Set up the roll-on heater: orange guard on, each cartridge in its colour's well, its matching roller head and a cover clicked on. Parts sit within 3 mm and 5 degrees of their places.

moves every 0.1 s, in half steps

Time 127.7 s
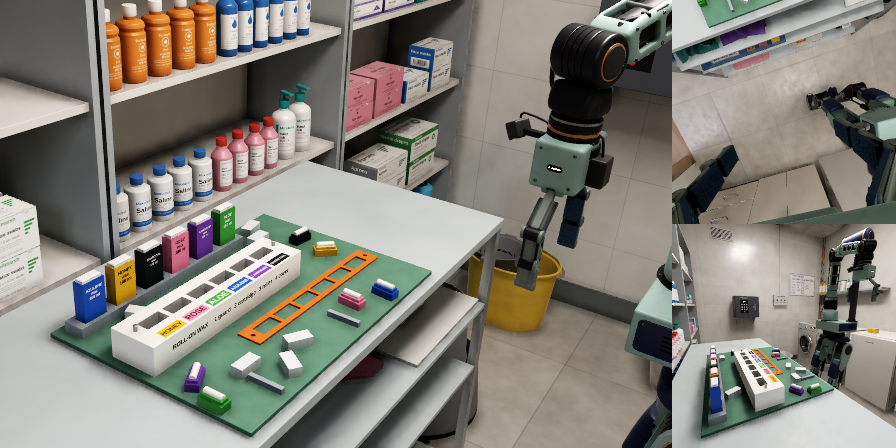C526 R575624477500600500557500582138e643536529

hold
B500501500
B502503500
B504506500
B505510501
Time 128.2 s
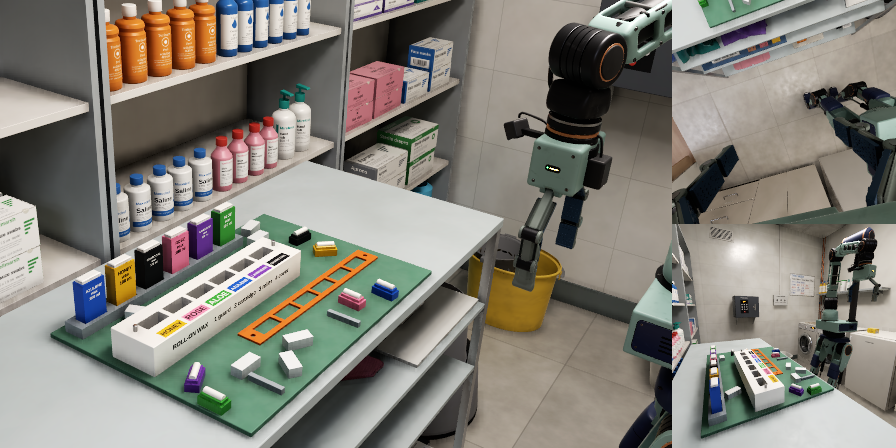C526 R573624476500600500557500582138e642536528

B506513501
B508516501
B510518501
B511521501
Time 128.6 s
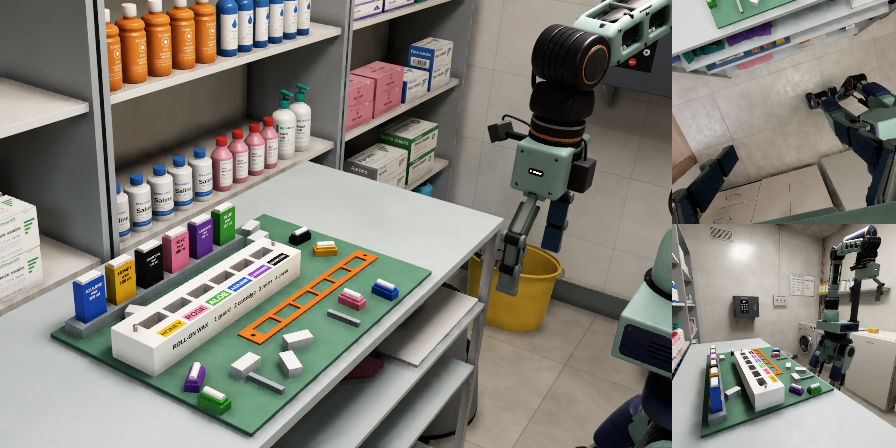C526 R567624472500600500557500582138e635536524

B513524502
B514527502
B515528502
B516530502
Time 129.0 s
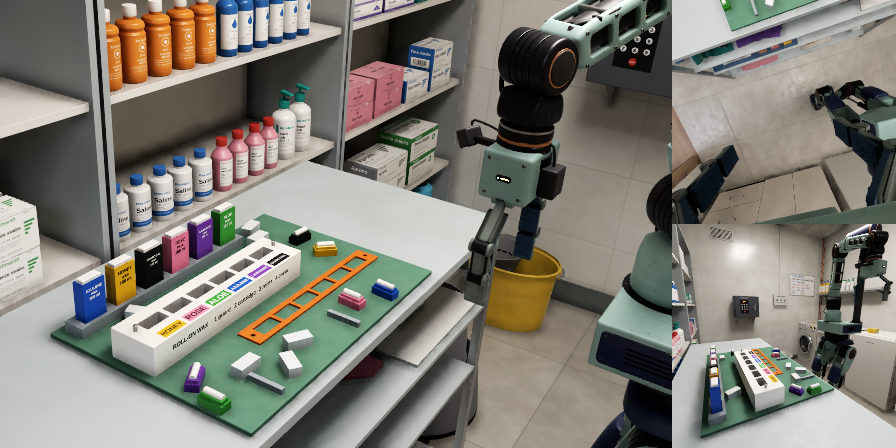C526 R556624466500600500557500582138e624536518

B517533502
B518534502
B519535502
B519536502
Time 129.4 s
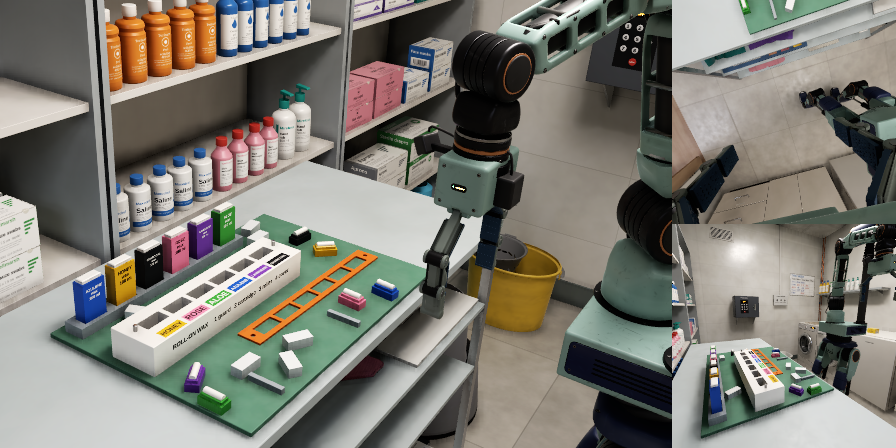C526 R541624458500600500556500583138e609536511

B520538503
B520538503
B520539502
B520539502
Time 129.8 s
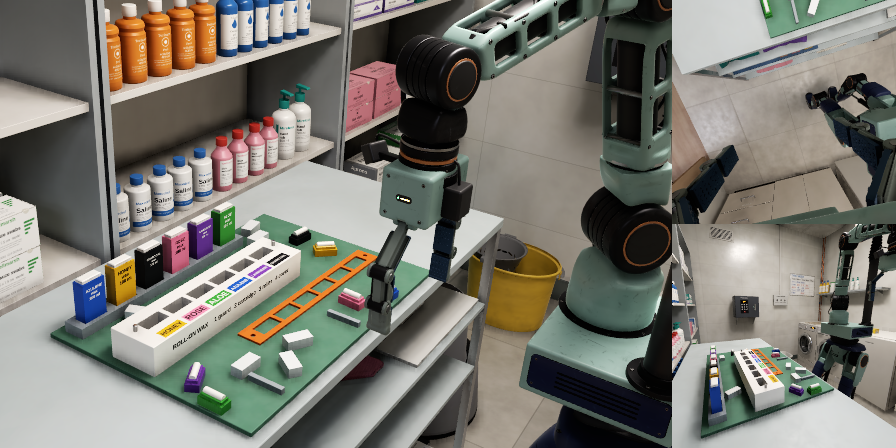C526 R525624448500600500555500583138e592536501

B520539503
B520539503
B520538502
B520537502
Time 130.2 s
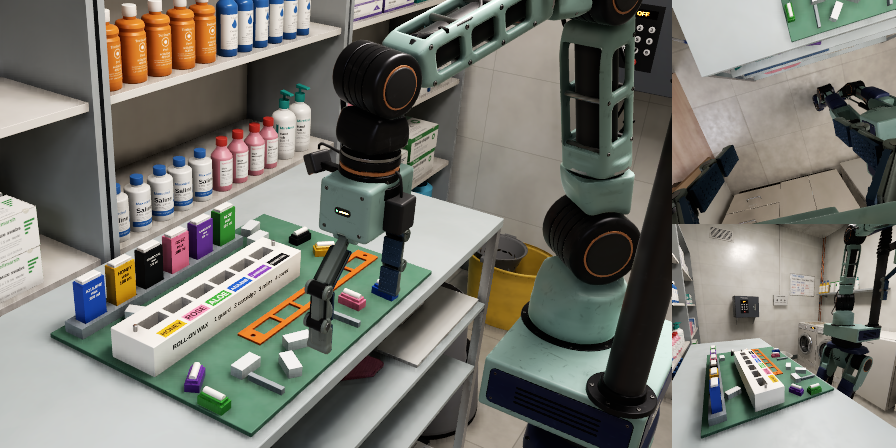C526 R508624438500600500555500584138e575536492

B519535502
B519535502
B517534502
B516532502
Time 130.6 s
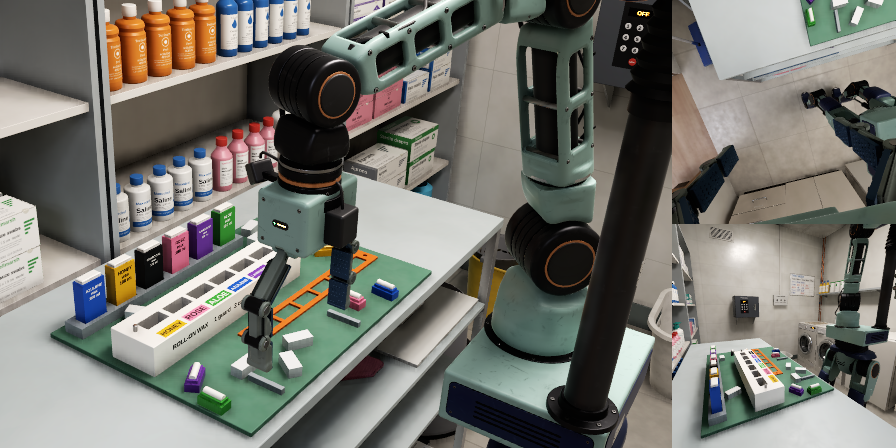C526 R493624429500600500554500584138e560536483

B515529502
B515527502
B513525502
B512523502
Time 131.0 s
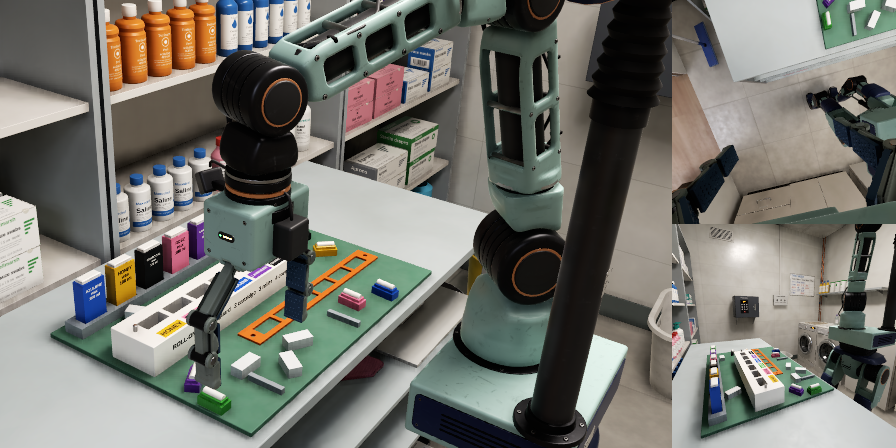C526 R483624422500600500554500584138e548536476

B510520501
B509517501
B508514501
B506511501
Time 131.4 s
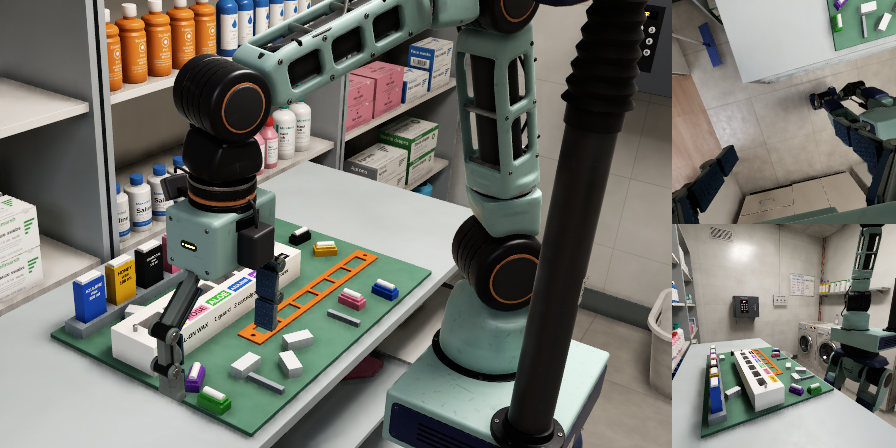C526 R474624417500600500553500585138e540536472

B504507500
B502504500
hold
hold
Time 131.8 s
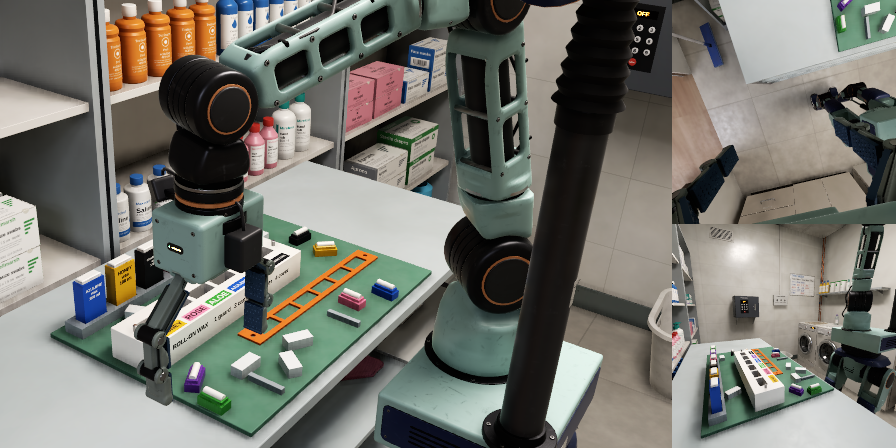C526 R472624416500600500553500585138e538536471

hold
R499500502
R490504509500504500500
R477508523499508498500
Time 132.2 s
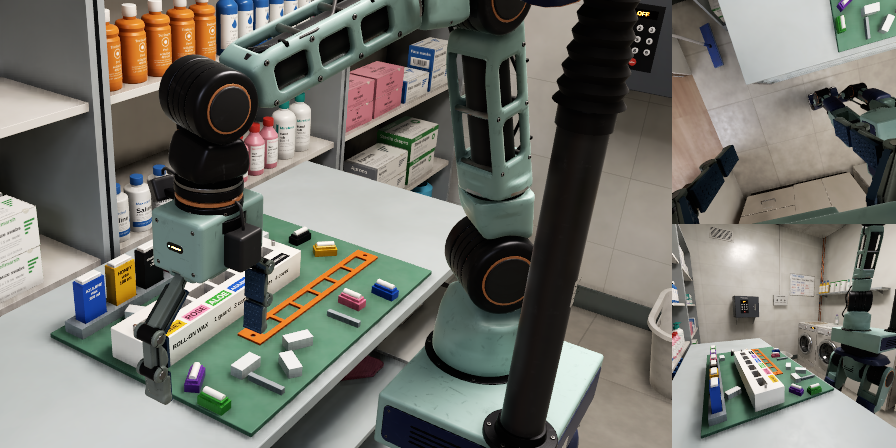C526 R471625416500600500554500584138e538536471

R463514539498512499500
R448520555498518499500
R437526575498524499500
R429530593496528499500
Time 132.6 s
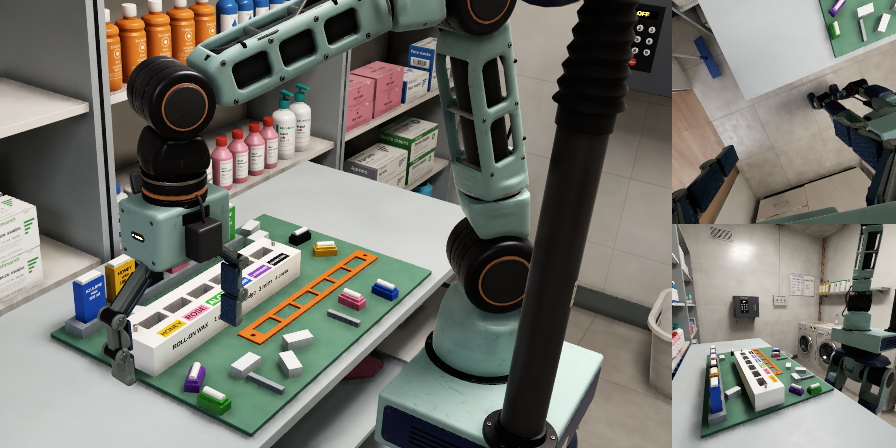C526 R461629428502600498565501576138e533537472

R427536615496532501500
R431540636498536501500e466510536
R436546656498540501500e462512545
R443552676498544501500e466514550
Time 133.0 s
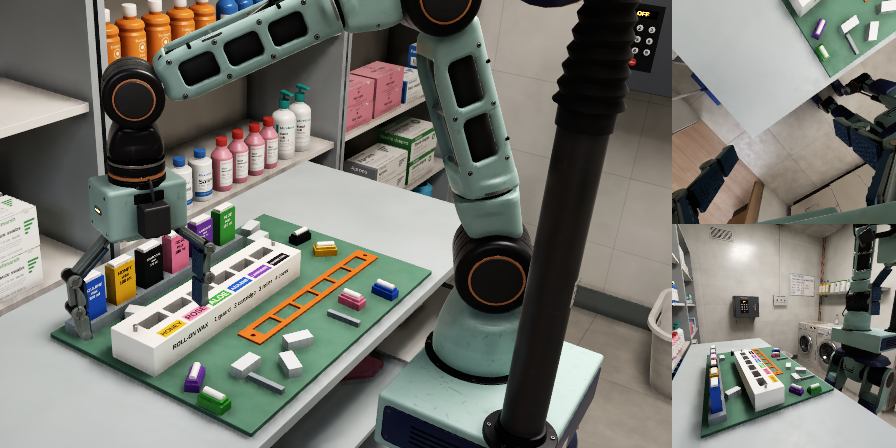C526 R445638457501600495583502556138e525540480

R460556693498546501500e469516556
R480558706499548502500e475516560
R500558713501548502500e482518565
R524562717502548501500e487520570
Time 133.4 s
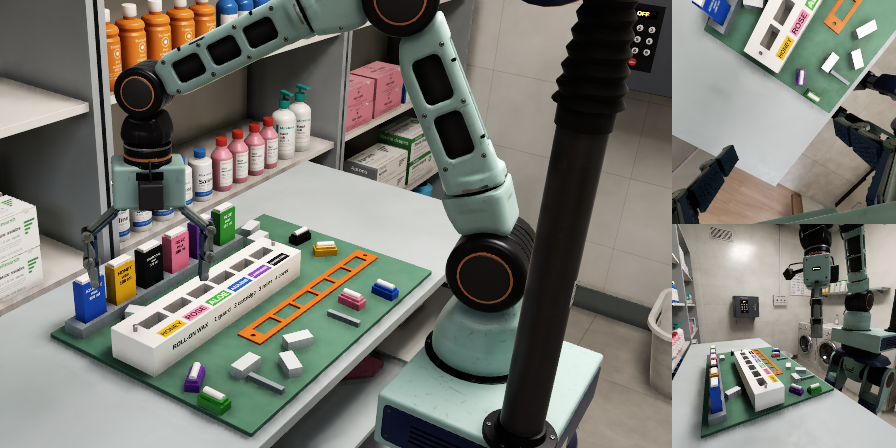C526 R440650501499600493597503523138e519544494

R549562717504548501500e496520571
R571560707504546499500e504520571
R590560691504544499500e511520572
R605558677504544499500e518520568
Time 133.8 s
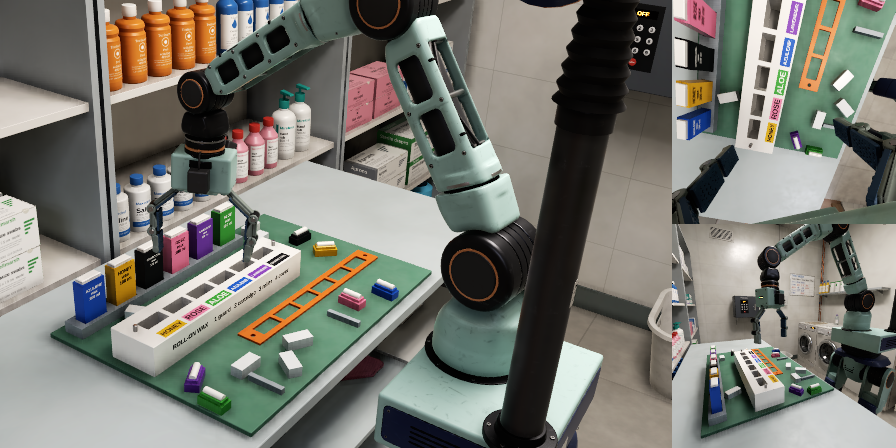C526 R454664547497600494599502488138e519549510

R616554658506542498500e523518562
R618548634506536498500e525518555
R619544613505532497500e527516549
R611538593505528497500e526516543
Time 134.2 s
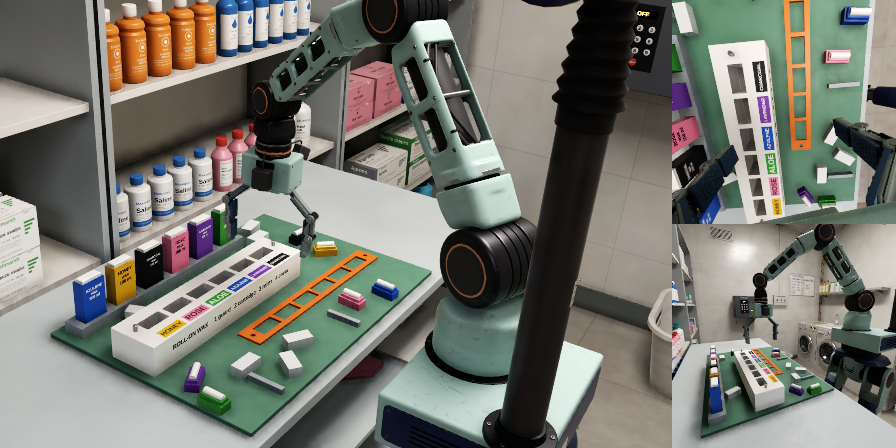C526 R479675577498600497592501460138e524553524

R598532573505524497500e524514535
R580526553503518497500
R564520537503514497500
R541512522501510498500
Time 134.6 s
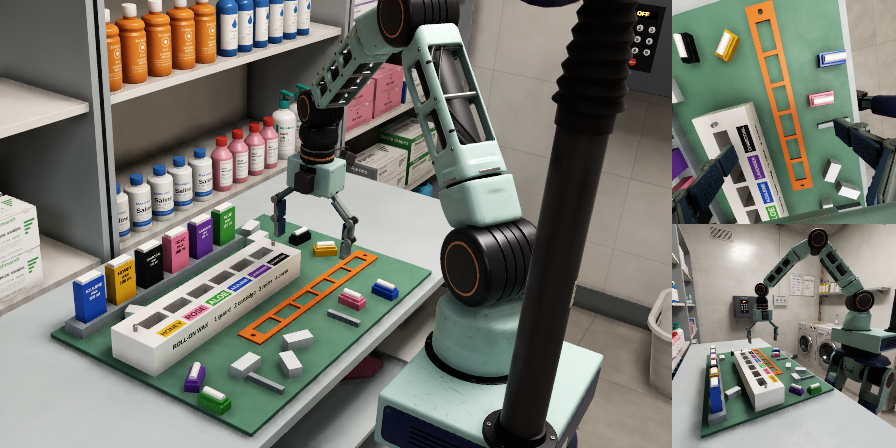C526 R498681590499600500584501446138e529556530

R517504510
R503500503
hold
R499500498
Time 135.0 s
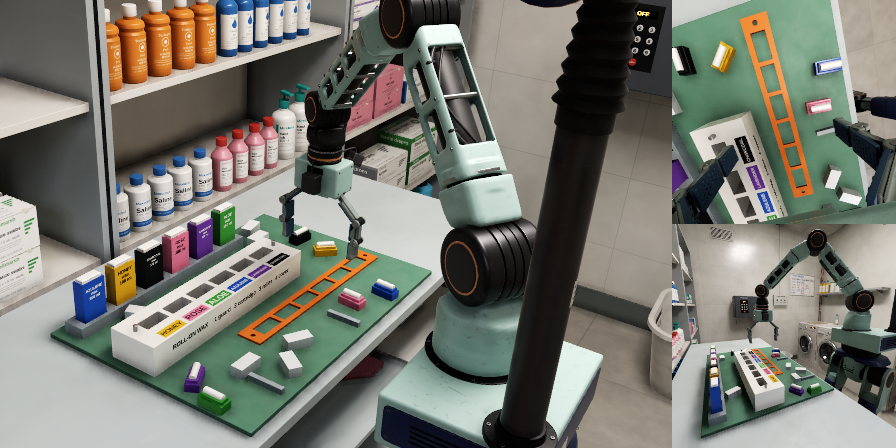C526 R500682592500600499583500445138e530556531

hold
R500508500502500499460
R498518501502500499460
R498528499500500500460
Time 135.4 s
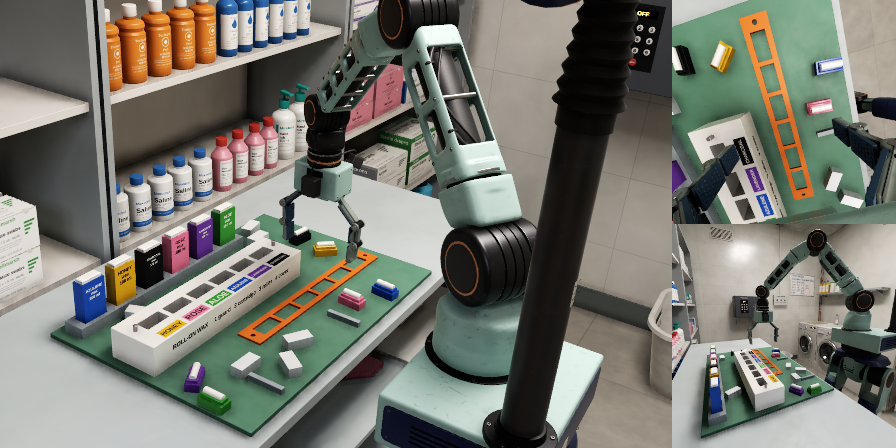C526 R500684592500600500583500445132e529557531

R496530501500500500460
R498530501500500500460
R498528501500500500462
R498528499
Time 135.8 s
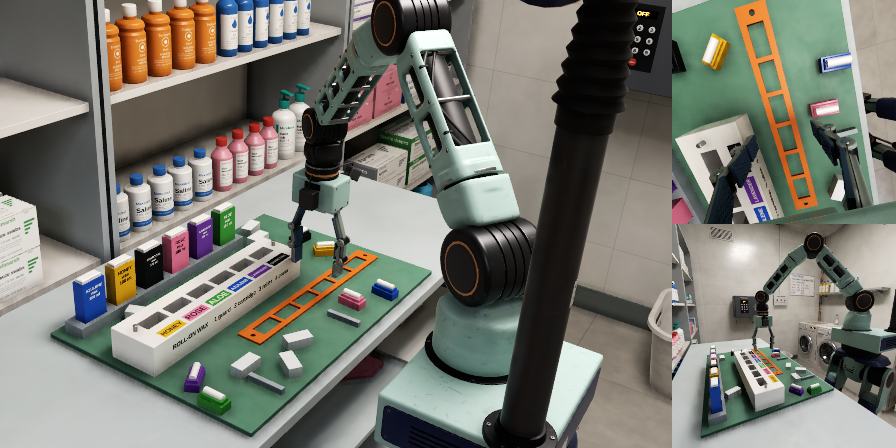C526 R500690592500600500583500445077e527560534

R498530499
R498536501
R500548500
R500548500
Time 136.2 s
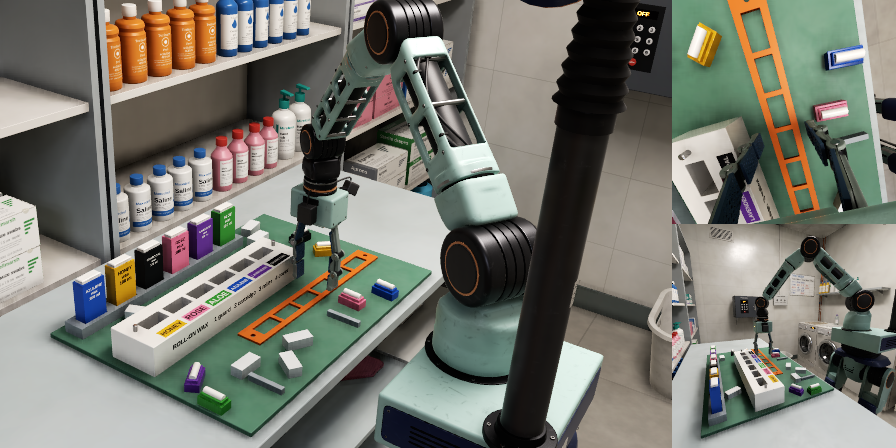C526 R499698592500600500583500445069e525564538

R500536500
R500518500
R500506500
hold
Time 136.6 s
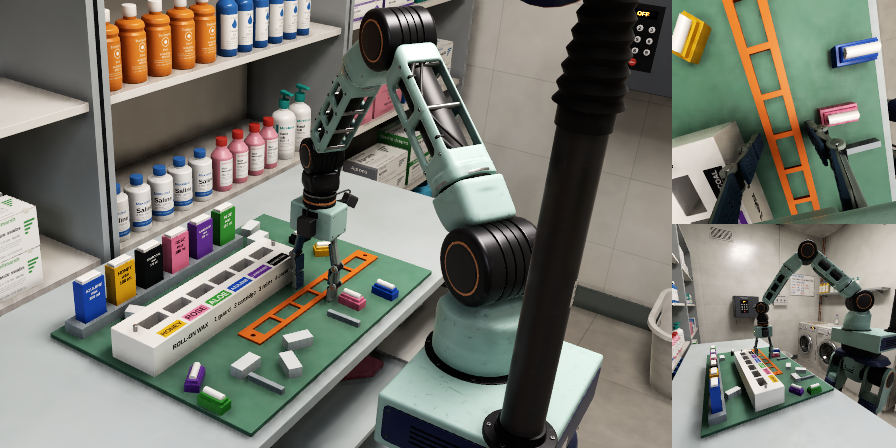C526 R499704592500600500583500445069e524567540

R500500500501500502460
R500500500501500502460
R500500500500500500460
R496502501502500499460
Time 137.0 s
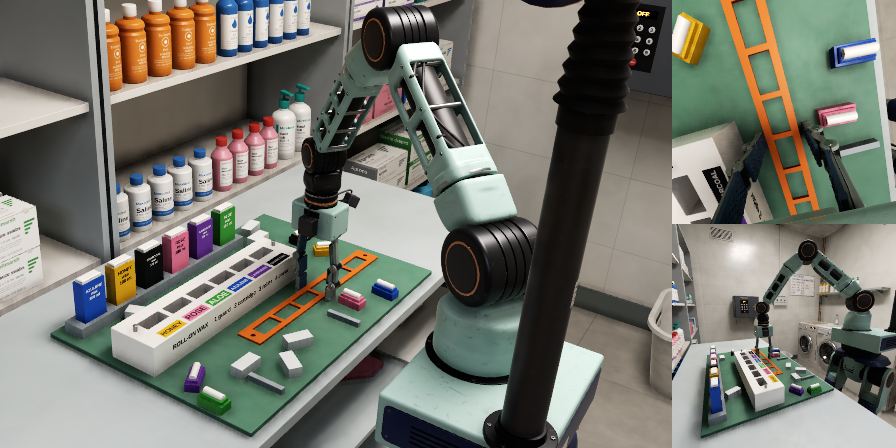C526 R499703592500600500583500445052e524567540

R498502501500500500460
R498502501500500500490
R498502501500500500490
R498502501500500500490
hold
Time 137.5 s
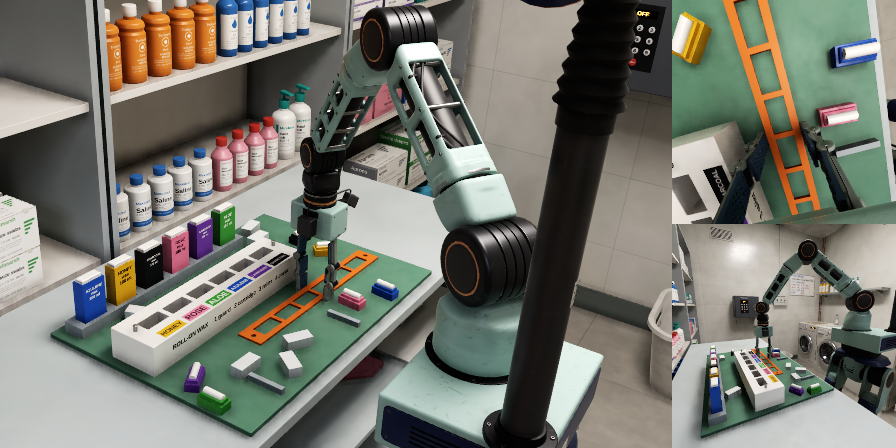C526 R499703592500600500583500445051e524567540

hold
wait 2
R498476501
R498446499
R491424496
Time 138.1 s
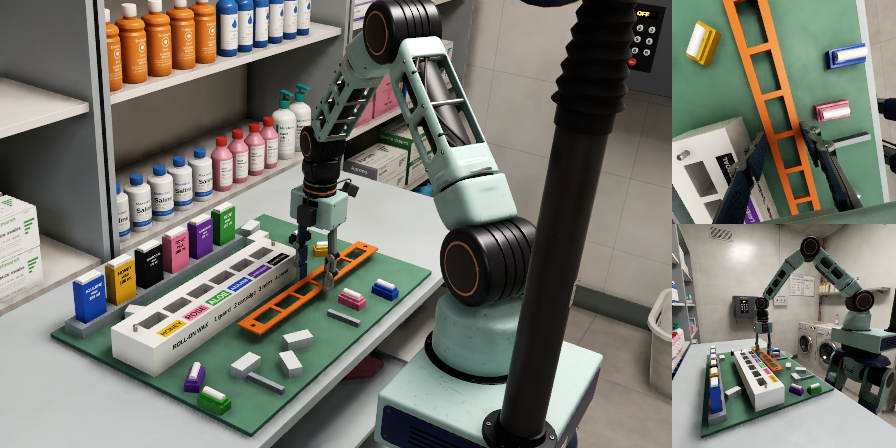C526 R499696591500600500583500445051e525564537

R479422491
R452434482
R428452469e482482470
R412472463e471494477
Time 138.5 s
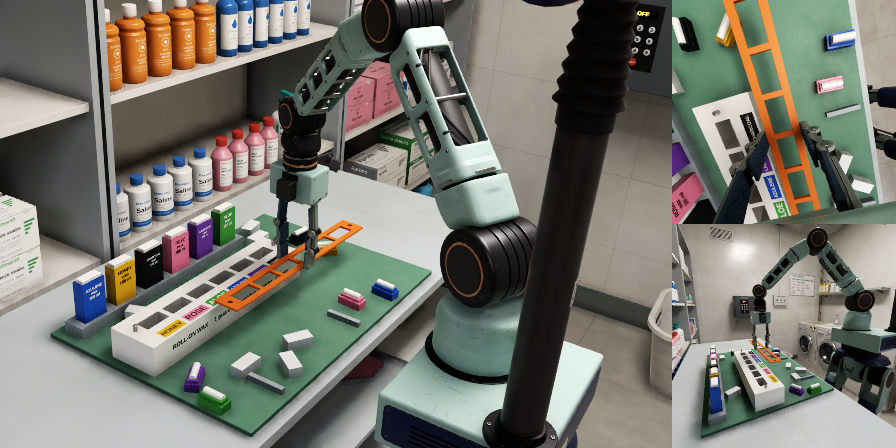C526 R487683586500600500583500445051e524557529

R407486462500498500500e461504479
R405498461e458512482
R402502460e457516485
R404504459e455520485
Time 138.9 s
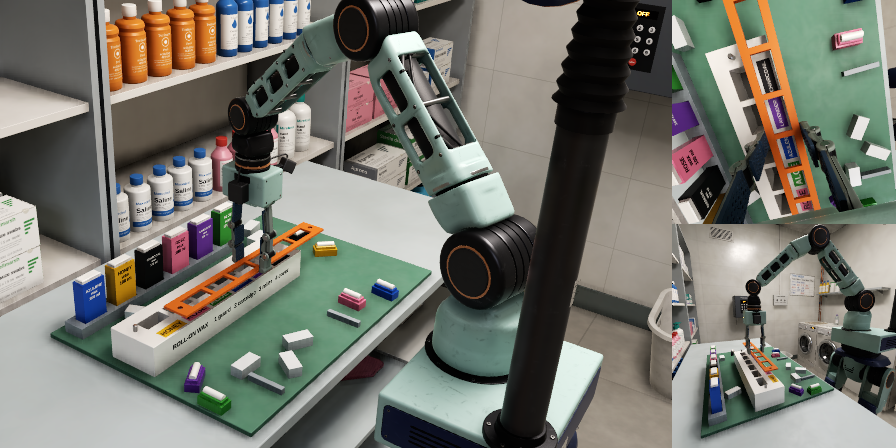C526 R466682578500600500584500446051e514560526

R407506462501498502500e455522485
R421506469e462520487
R442504476e473516493
R469500485
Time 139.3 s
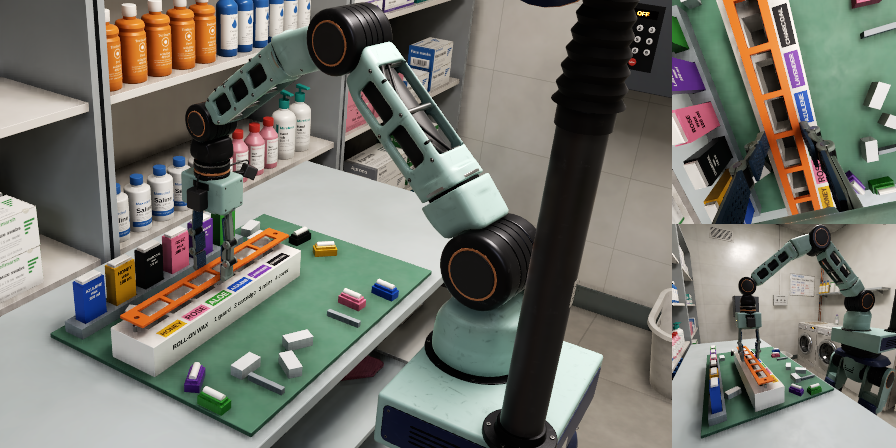C526 R450683571500600500584500446051e506564523

R493500496500500500500
hold
hold
R500506500
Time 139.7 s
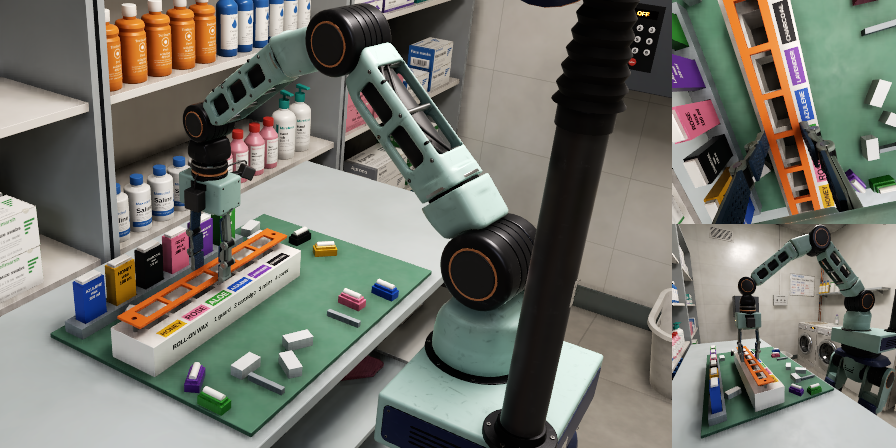C526 R450683571500600501584500446051e505565523

R502512499500498500500
R502514499
R502514499
R500514500
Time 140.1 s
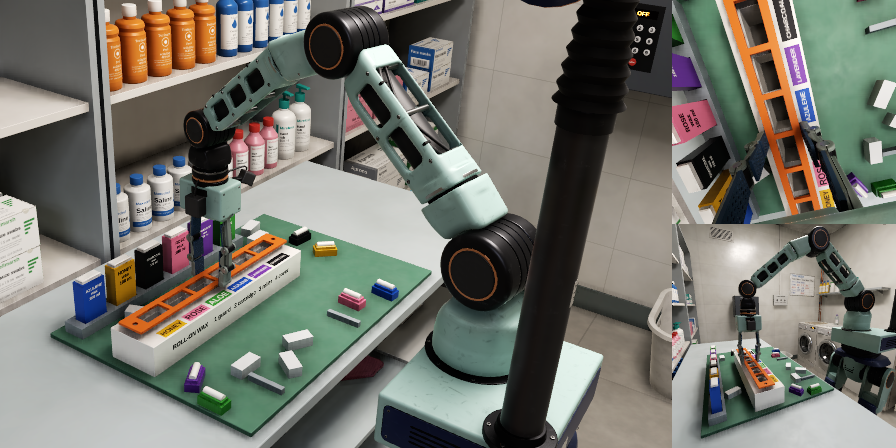C526 R451686571500600500585500447051e505566523

R500516500502500499500
R500514500
R500510500
hold
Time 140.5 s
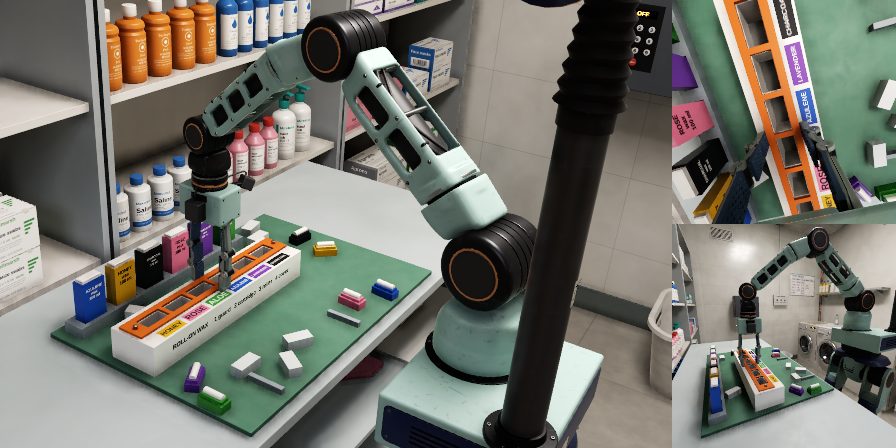C526 R450688571500600501585500447051e504567524

hold
R500506500500500500517
hold
hold
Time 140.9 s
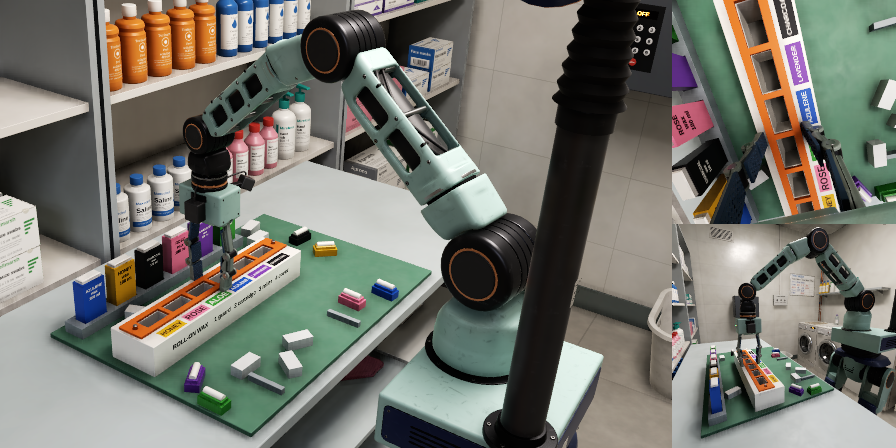C526 R450689571500600500585500447067e503567524

R502504499
hold
hold
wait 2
R496472499
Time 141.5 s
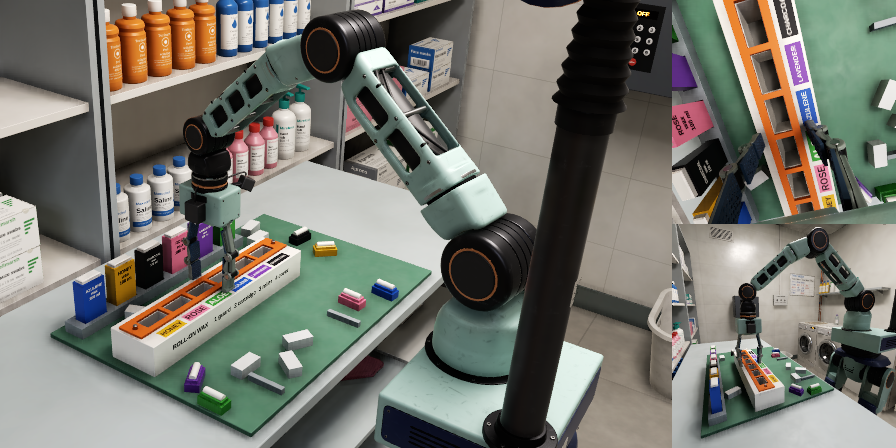C526 R450689571500600501585500447068e504567524

R485442500500500500490
R454430500501500502475
R427442499
R404462498
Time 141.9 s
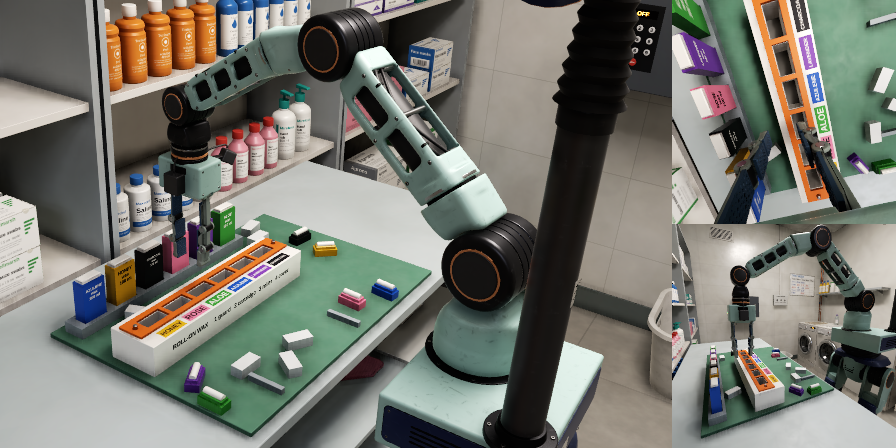C526 R439675571500600501585501447044e502566521

R394480499
R392496498
R392502500
R407504500
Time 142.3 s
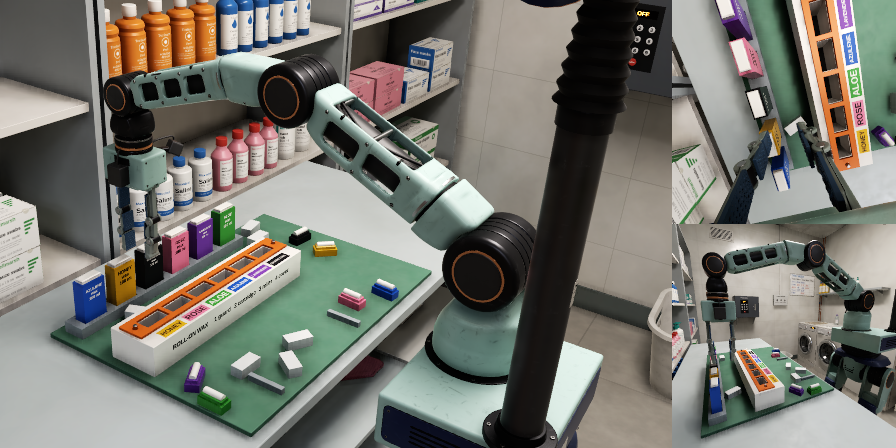C526 R416673570501600500585500447044e489584523

R430506500501502502500
R463504500
R488500501
hold
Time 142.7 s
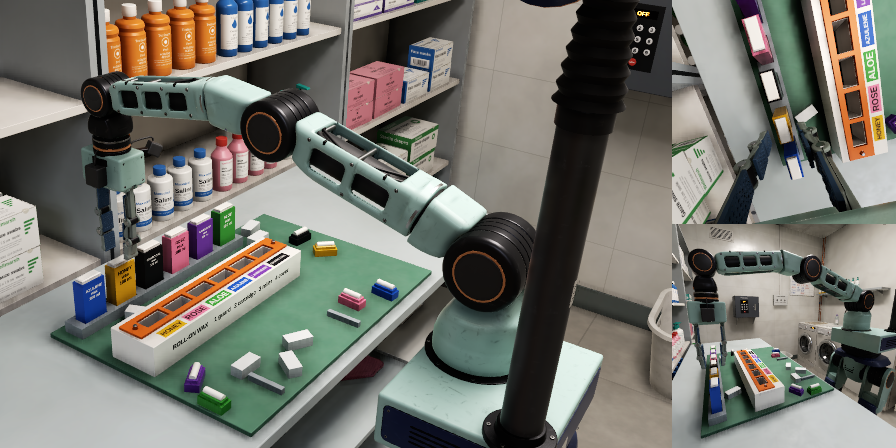C526 R409674570500600500584500446044e483597524

hold
R497522503500506500500
R496542501500510500500
R498552501500508500500
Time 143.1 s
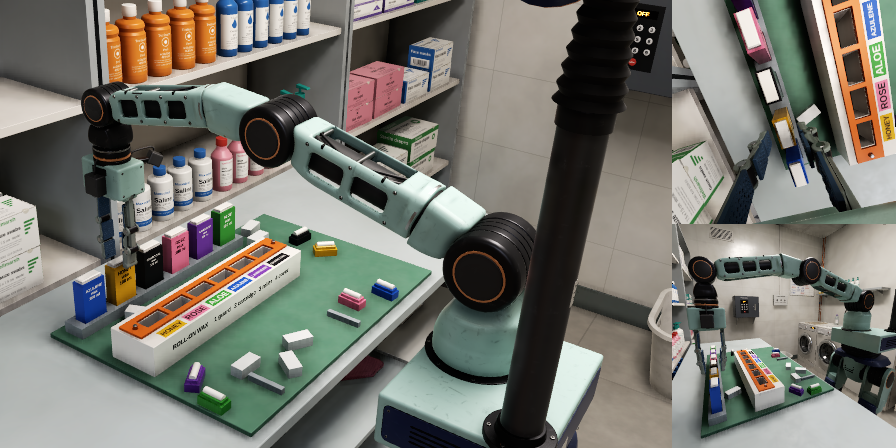C526 R408680570500600500582500442044e483599524

R500546500
R500534500
R500522500
R500510500
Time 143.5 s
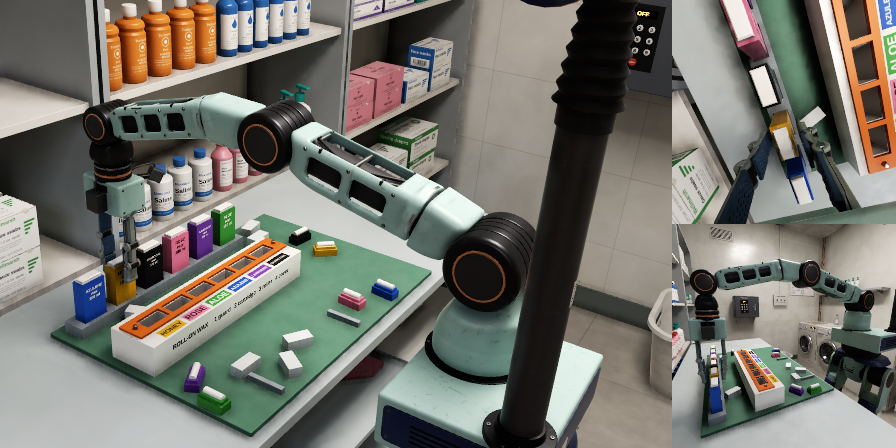C526 R408686570500600500581500442044e482602524

hold
hold
R498498501500500500460
R500498500500500500460
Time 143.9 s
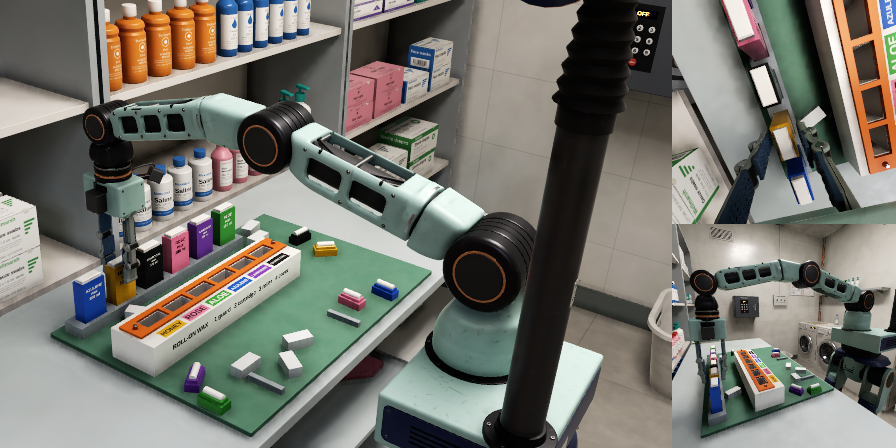C526 R408686570500600500581500442039e482602524

R500500500500500500460
R500500500500500500466
hold
hold
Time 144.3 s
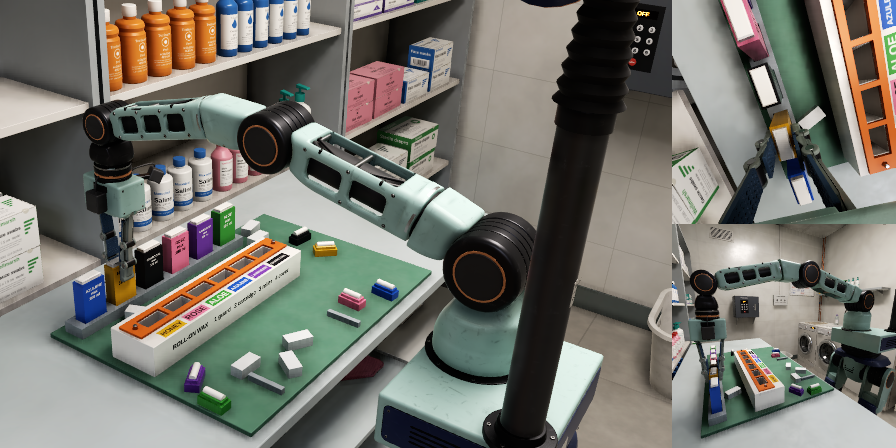C526 R408686570500600500581500442024e482602524

hold
hold
R499470498
R502440491
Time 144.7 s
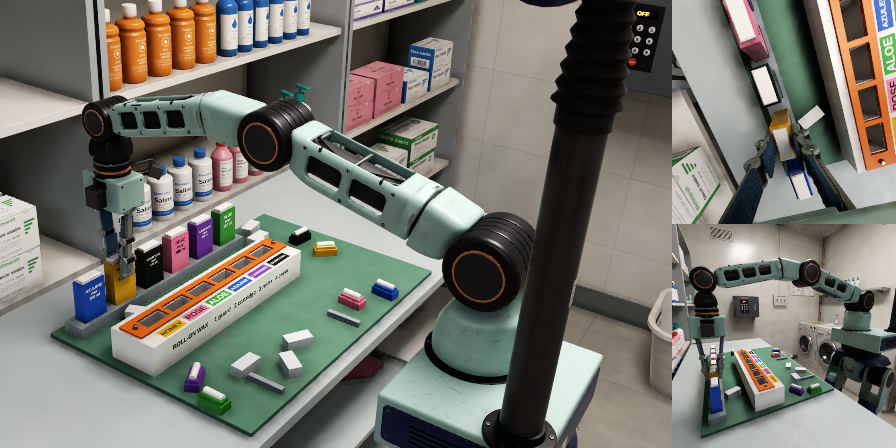C526 R408682570500600500581500442024e482601524

R512422468500498500500
R523424440500496500500
R537436420500496500500
R547454413499496498500e547390452
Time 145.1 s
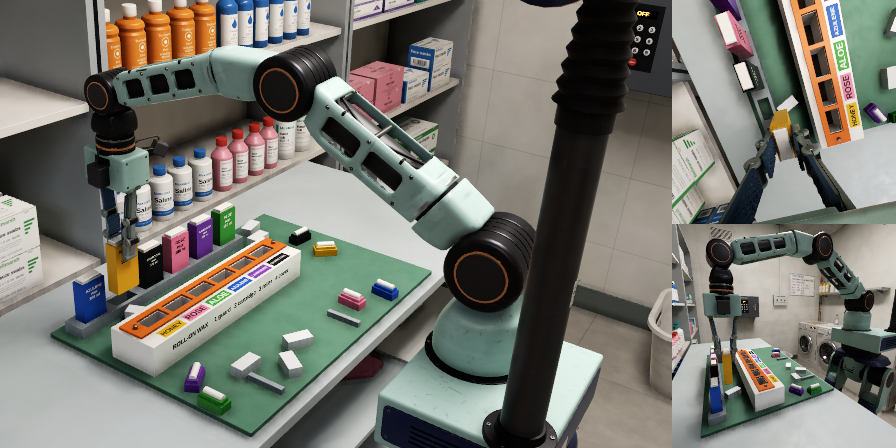C526 R414667556499600501583501444024e488579516

R558474412499496498500
R565490417498496499500
R563502432
R552508453497498497500
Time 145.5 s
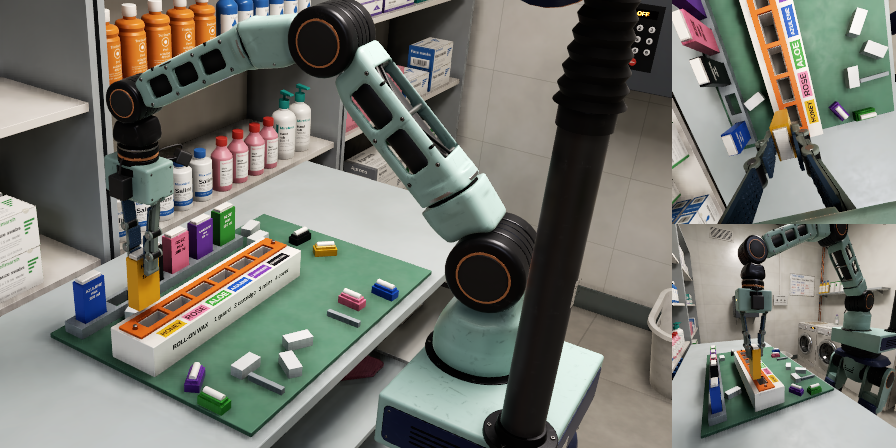C526 R428666540499600501584501446024e499560506

R531508477
hold
hold
hold
